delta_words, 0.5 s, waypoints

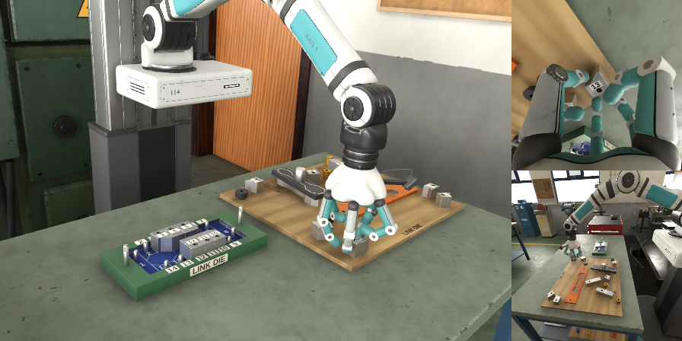R 195 420 749, 0 100 0, -76 0 -65, 34, tips 0 -33 146, 26 -8 108, 13 18 147, -12 16 147, -25 -9 108. Base. Camera 457, 2 36 93, 100 -6 0

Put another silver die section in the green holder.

R right 0 tipaway 0 close 27t500509500i500500500m495494500r505494500l500500500 B500500500
